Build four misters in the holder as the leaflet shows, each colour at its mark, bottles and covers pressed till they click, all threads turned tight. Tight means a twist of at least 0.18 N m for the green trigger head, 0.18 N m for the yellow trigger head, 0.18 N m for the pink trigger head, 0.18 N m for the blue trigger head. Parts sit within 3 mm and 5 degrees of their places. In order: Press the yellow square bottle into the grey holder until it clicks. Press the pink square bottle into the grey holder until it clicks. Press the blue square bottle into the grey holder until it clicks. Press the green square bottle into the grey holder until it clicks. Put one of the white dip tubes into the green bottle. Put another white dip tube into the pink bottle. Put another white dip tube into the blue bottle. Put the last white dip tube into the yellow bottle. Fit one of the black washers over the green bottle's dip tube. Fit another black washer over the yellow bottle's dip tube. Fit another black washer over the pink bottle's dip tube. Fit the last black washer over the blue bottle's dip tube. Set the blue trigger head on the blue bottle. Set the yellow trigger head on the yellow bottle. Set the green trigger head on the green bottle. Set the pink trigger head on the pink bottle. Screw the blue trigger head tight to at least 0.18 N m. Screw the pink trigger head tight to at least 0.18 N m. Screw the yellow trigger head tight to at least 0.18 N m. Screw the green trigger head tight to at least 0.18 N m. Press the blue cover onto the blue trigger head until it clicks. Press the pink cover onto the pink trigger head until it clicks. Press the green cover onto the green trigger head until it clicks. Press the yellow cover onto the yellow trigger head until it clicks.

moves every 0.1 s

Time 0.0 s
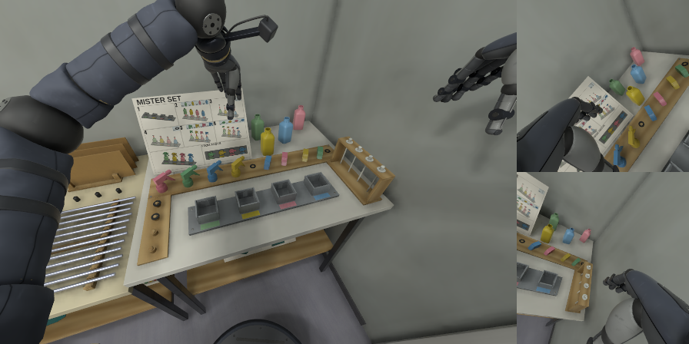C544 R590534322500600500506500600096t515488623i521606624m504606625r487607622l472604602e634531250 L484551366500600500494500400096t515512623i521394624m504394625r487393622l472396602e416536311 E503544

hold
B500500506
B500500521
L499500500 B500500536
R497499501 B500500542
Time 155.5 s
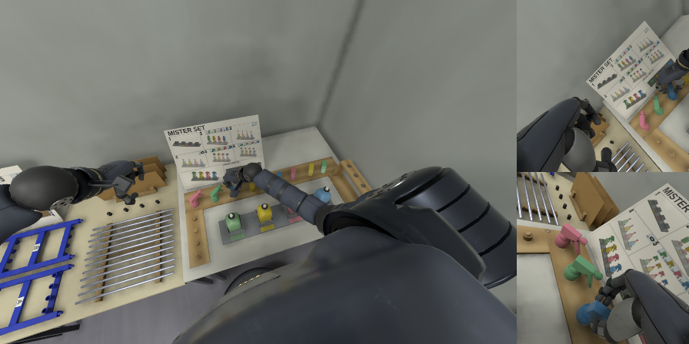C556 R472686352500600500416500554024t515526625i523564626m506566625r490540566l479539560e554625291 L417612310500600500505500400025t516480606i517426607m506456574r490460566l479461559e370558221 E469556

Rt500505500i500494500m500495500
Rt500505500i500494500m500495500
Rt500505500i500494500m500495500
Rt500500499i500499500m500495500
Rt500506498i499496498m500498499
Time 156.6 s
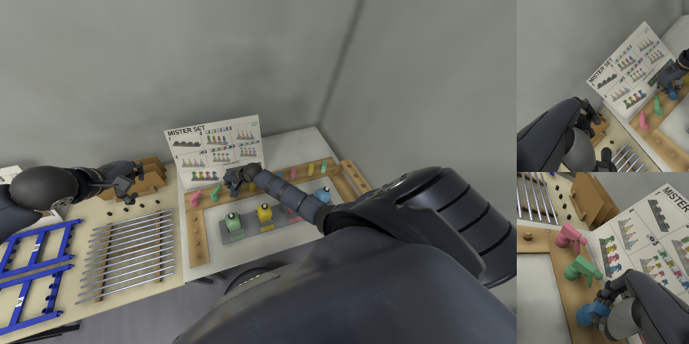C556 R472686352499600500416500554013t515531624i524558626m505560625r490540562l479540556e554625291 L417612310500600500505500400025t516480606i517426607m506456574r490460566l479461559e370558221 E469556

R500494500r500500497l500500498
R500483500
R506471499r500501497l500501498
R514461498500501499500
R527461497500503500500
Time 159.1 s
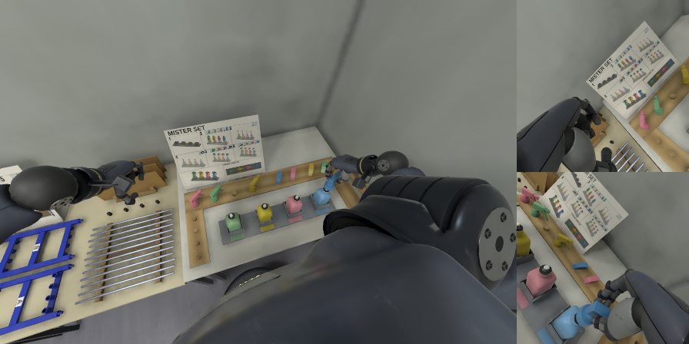C556 R572647340499600500439499579013t515532624i523558626m505559625r490542556l478542551e614593248 L417612310500600500505500400025t516480606i517426607m506456574r490460566l479461559e369558221 E469556

hold
hold
R500504500501500500500
R500509499
R499513499501501501500
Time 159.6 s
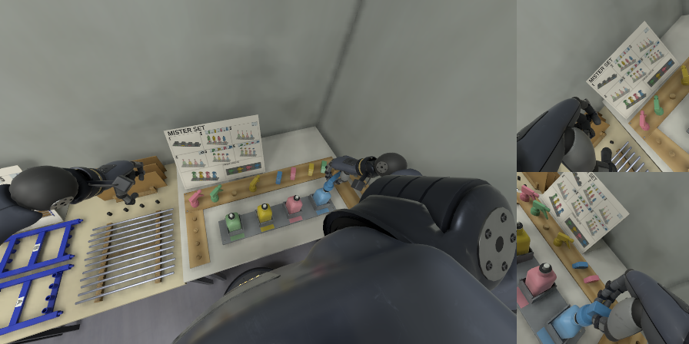C556 R572649340499600501439499579013t515532624i523558626m505559625r490542556l478542551e613593247 L417612310500600500505500400025t516480606i517426607m506456574r490460566l479461559e369558221 E469556

R499514499
R500513500
R500512500500501500500
R501507500500507500500
R501502500500514500500
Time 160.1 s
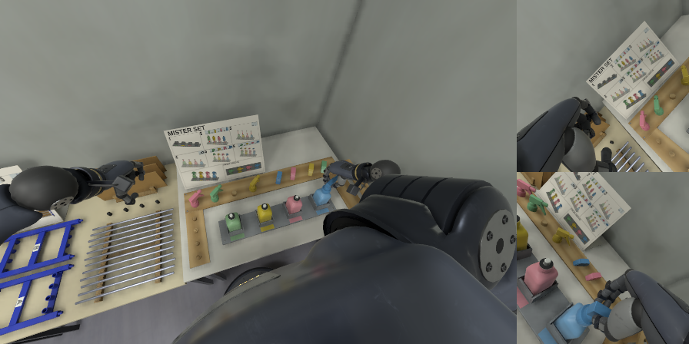C556 R572655340499600502443498582013t515531624i523558626m505559625r490542556l478542551e610596246 L417612310500600500505500400025t516480606i517426607m506456574r490460566l479461559e369558221 E469556

R500502500500517500500
R500502500500517500500
R501502499500518500500
R501502499500518500500
R500502500500518500500
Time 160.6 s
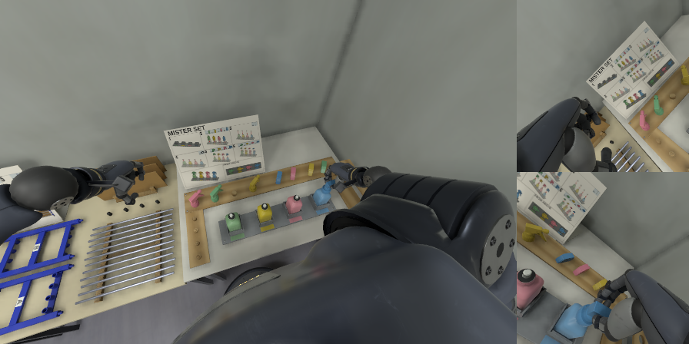C556 R573655340499600502472497596013t514531624i523558626m505559625r490542556l478542551e600606239 L417612310500600500505500400025t516480606i517426607m506456574r490460566l479461559e369558221 E469556

R500502500500518500500
R501502499499518500500
R501502499499517500500
R500502500500517500500e478514497
R500502499500517499500e485509499
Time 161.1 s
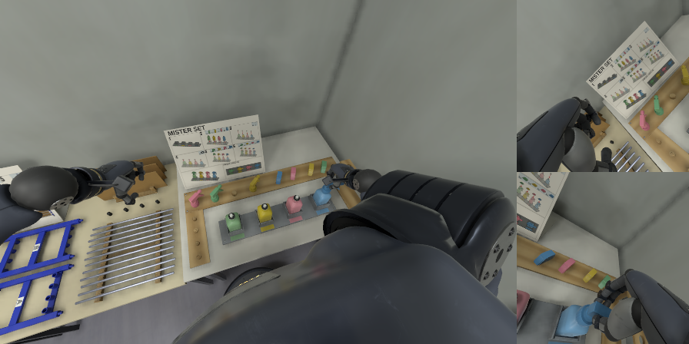C556 R573655340499600503504497600013t514531624i523558626m505559625r490542556l478542551e586614236 L417612310500600500505500400025t516480606i517426607m506456574r490460566l479461559e370558221 E469556

R500502499500511500500
hold
hold
R500501500t503519494i498489496m500491496r500501500e505498501
R500500500t501507499i499496499m500497499e510495502
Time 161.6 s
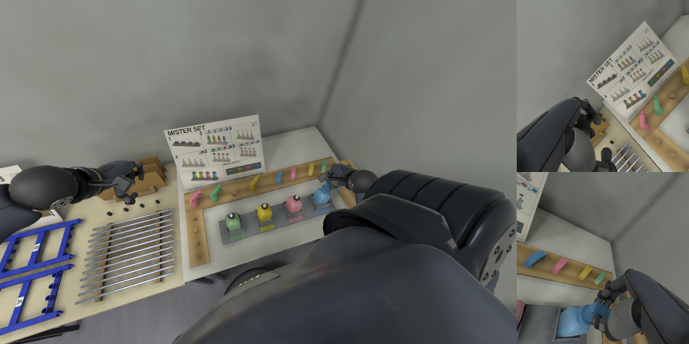C556 R573655340500600503513497599013t514531624i523558626m505560625r490542556l478542551e585615236 L417612311500600500505500400025t516480606i517426607m506456574r490460566l479461559e370558221 E469556

R500499500t500499500i500501500m500501500r500499500e511494502
R500497500t500498500i500502500m500502500r500499500e510494502
R498490500500499500500t500497500i500503500m500503500e509495504
R493484501500497500500t500497500i500504500m500504500
R480490505500492499500t501490500i500514500m500511500r500498502l500498504
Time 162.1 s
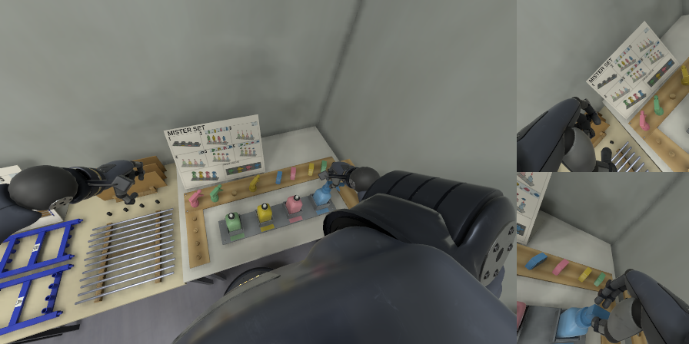C556 R571651340500600502511498599020t514527625i523562626m505563625r490541556l478542551e590612237 L417612310500600500505500400025t516480606i517426607m506456574r490460566l479461559e369558221 E469556

R466501509499486499500t501488500i500516500m500514500r500499506l500499503
R459509511499483500500m501511500r500499505l501498506
R457514511500482500500m501506500l501499504
R457515510500482501500r500500505l500500503
R457514510500482501500r500501504l500500502
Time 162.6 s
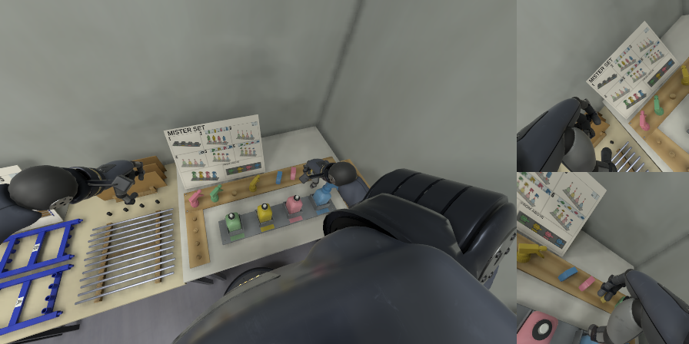C556 R550656345500600501481499598047t514516625i523577626m506578625r490540563l478539557e591616249 L417612310500600500505500400025t516480606i517426607m506456574r490460566l479461559e369558221 E469556

R457514510500482500500
R457515510500483500500r500500501
R457515511500483500500l501500501
R457515511499482500500
R457514511500482501500
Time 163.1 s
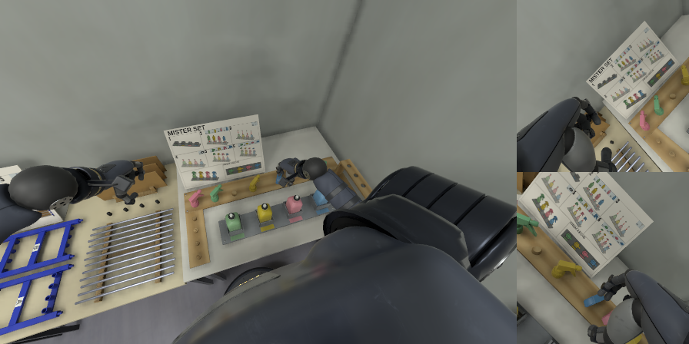C556 R527664351500600500449500586048t515515625i523578626m506578625r490540566l479539559e587619267 L417612310500600500505500400025t516480606i517426607m506456574r490460566l479461559e369558221 E469556

R457514510500482501500
R457515510500483500500
R457515510500483500500
R458515510500483501500
R462516510500484501500
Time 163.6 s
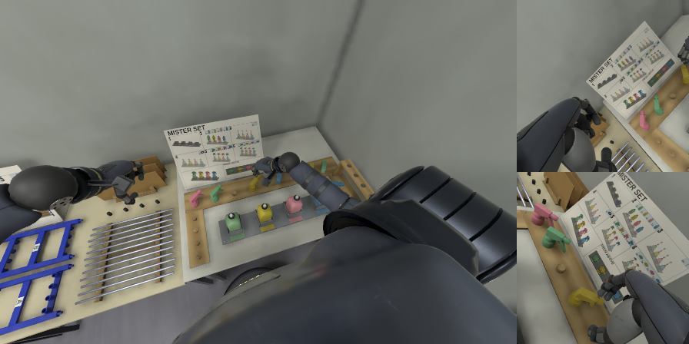C556 R503672357500600500424500565048t515515625i523578626m506578625r490540566l479539559e578621285 L417612310500600500505500400025t516480606i517426607m506456574r490460566l479461559e369558221 E469556

R472516507500488500500
R482513503500493500500
R492507501500497501500
R498502500
hold
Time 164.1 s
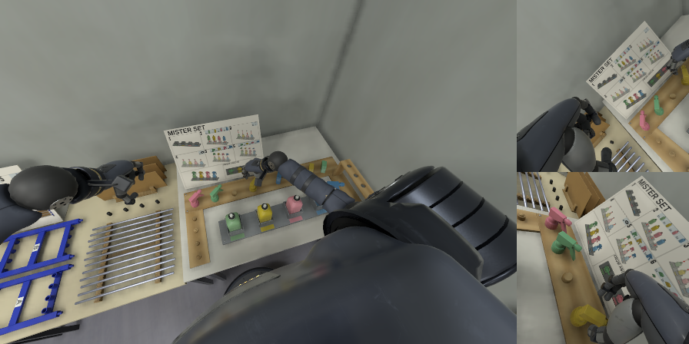C556 R495678359500600500416500555048t515515625i523578626m506578625r490540566l479539559e571621291 L417612310500600500505500400025t516480606i517426607m506456574r490460566l479461559e370558221 E469556

hold
R500508500t500505500i501494500m500496500
R500516499m500495500
R500519499t500505500i500493500m500495500
R500517500500499500500t500505500i500493500m500495500
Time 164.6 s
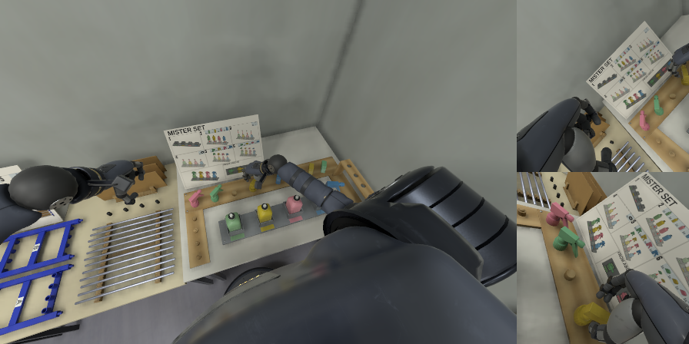C556 R495683359500600500417500555038t515520625i524571626m506573625r490540566l479539559e570622291 L417612310500600500505500400025t516480606i517426607m506456574r490460566l479461559e370558221 E469556

R500510500t500505500i500493500m500495500
Rt500505500i500492499m500495500
Rt500505500i500492499m500495500
Rt500505500i500493500m500495500
Rt500505500i500495500m500495500
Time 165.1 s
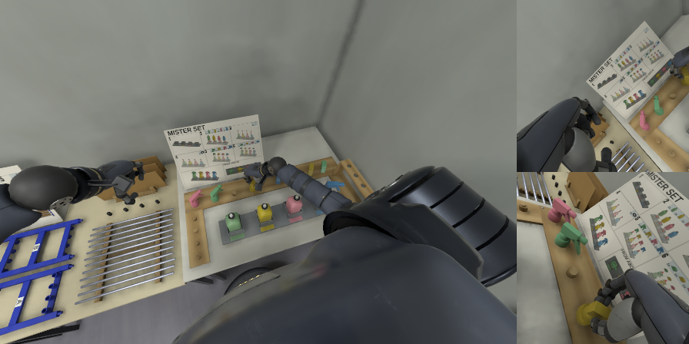C556 R494686359500600500416500554021t515527625i524560626m506565625r490540566l479539559e569622291 L417612310500600500505500400025t516480606i517426607m506456574r490460566l479461559e369558221 E469556

Rt500505500i500494500m500495500
Rt500501500i500499500m500495500
Rm500494499
Ri499500499m500497500
Rt501513497i498492498m500497498r500500499l500500499
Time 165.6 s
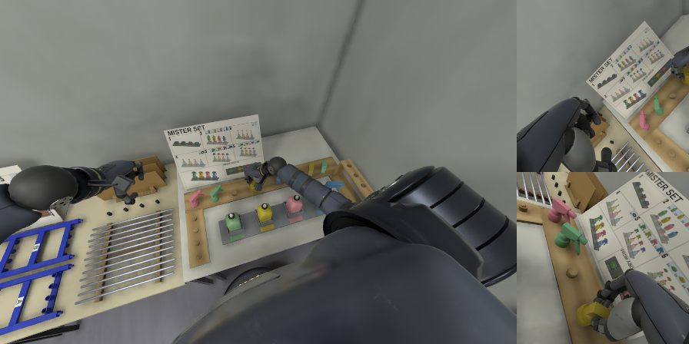C556 R494686359500600500416500554016t515528625i524558626m506559626r490540566l479539559e569622291 L417612310500600500505500400025t516480606i517426607m506456574r490460566l479461559e369558221 E469556

Rt502523493i498487496m499493496r500500497l500500497
Rt503529489i497484494m499489494
Rr500500497l501500497
Rm499488495r500500497l501501498
R500498500t504527490l501501498
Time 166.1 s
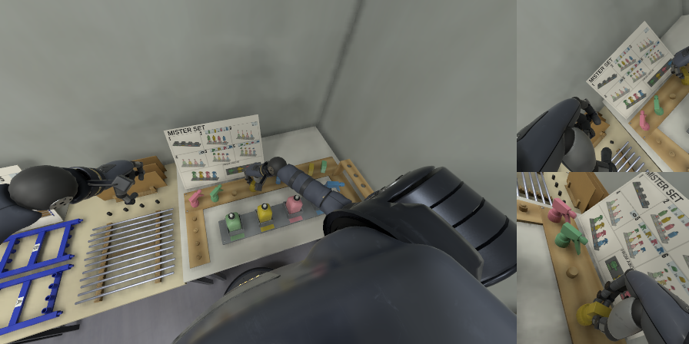C556 R495686359500600500416500554012t514531624i524557626m506559625r490540562l479540555e569622291 L417612310500600500505500400025t516480606i517426607m506456574r490460566l479461559e370558221 E469556

R500490500r500500497l500500498
R501480499500501500500
R504468491500503500500m500488494r500501497l500500498e509500491
R506461482500505500500
R509461473500507500500
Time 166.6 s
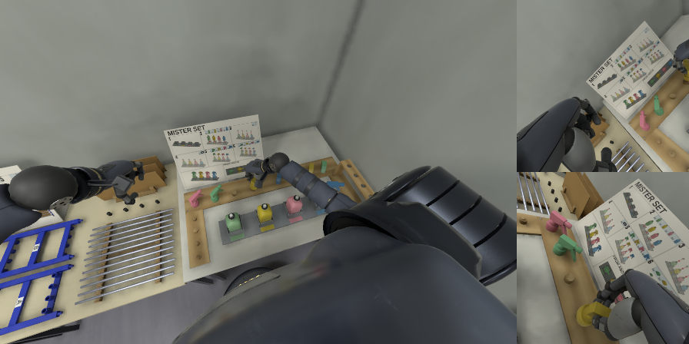C556 R496673355500600500418500558012t514531625i524557626m506559625r490540558l479540553e574622287 L417612310500600500505500400025t516480606i517426607m506456574r490460566l479461559e369558221 E469556

R511463468500509500500r500501499l500501499
R512464465500511500500
R512465464499511500500
R512466464499510499500r499501499l500501499
R512466464500510499500
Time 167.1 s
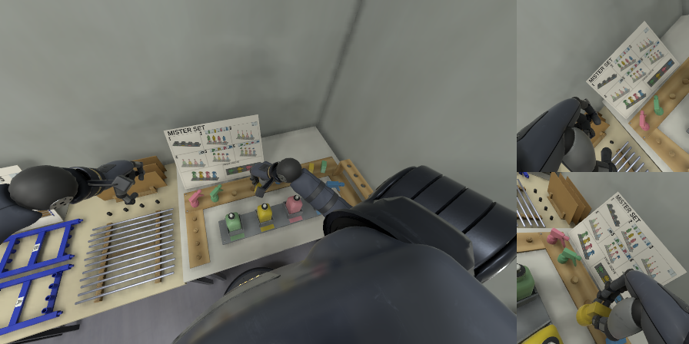C556 R502654336500600500431500572012t514531625i524557626m506559625r490541557l478541551e581622271 L417612310500600500505500400025t516480606i517426607m506456574r490460566l479461559e369558221 E469556

R513470463500511500500
R513478464499511500500e501499463
R508495474499507500500
R504509487500504499500
R501510495
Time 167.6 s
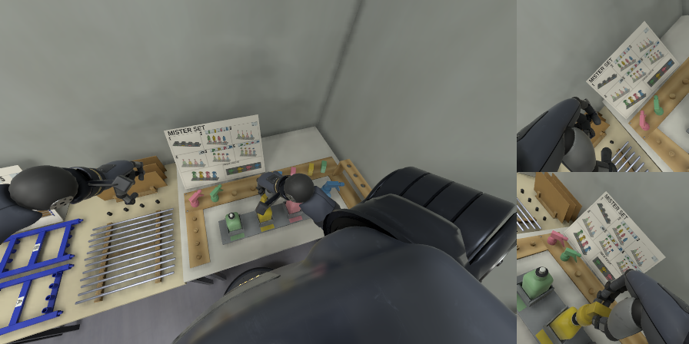C555 R508646322500600501443499582012t514531625i524557626m506559625r490542556l478542551e583621255 L417612311500600500505500400025t516480606i517426607m506456574r490460566l479461559e369558221 E469556

R500504499499500500500
hold
hold
R500505500500501499500
R499510500
